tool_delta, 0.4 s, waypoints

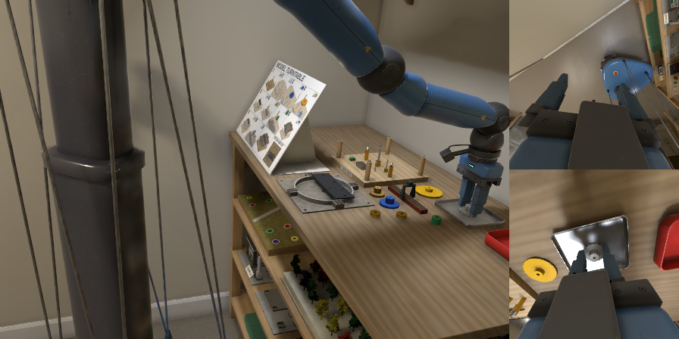R 555 480 953, 1 100 0, 22 -1 -98, 33. L -478 393 1319, 0 100 0, 92 0 -40, 94. Base. Camera 1367, 1 39 92, 100 -4 0

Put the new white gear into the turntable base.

R500501502500500500467 L500500500 B500500500
